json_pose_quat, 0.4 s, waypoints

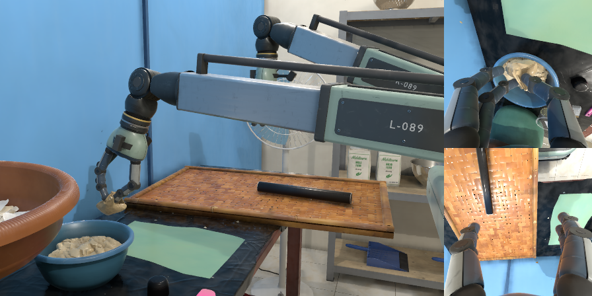R 567 -339 281, 0 0 -100, 0 100 0, 126, tips 0 -75 146, 12 74 147, -12 74 147. L 788 82 154, 32 13 -94, -95 7 -31, 14, tips 0 14 145, 12 -30 146, -12 -6 147. Camera 256 807 415, 35 -92 -18, -93 -36 0
{"right": {"position": [0.567, -0.339, 0.281], "rotation": [0.000, 0.000, -1.000, 0.000], "gripper": 0.126, "thumb": [0.000, -0.075, 0.146], "index": [0.012, 0.074, 0.147], "middle": [-0.012, 0.074, 0.147]}, "left": {"position": [0.788, 0.082, 0.154], "rotation": [0.163, -0.680, 0.712, -0.064], "gripper": 0.014, "thumb": [0.000, 0.014, 0.145], "index": [0.012, -0.030, 0.146], "middle": [-0.012, -0.006, 0.147]}}

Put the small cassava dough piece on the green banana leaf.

{"right": {"position": [0.567, -0.338, 0.281]}, "left": {"position": [0.774, -0.004, 0.144], "rotation": [0.094, -0.669, 0.730, -0.108], "gripper": 0.011, "thumb": [0.000, 0.012, 0.144], "middle": [-0.012, -0.003, 0.146]}}
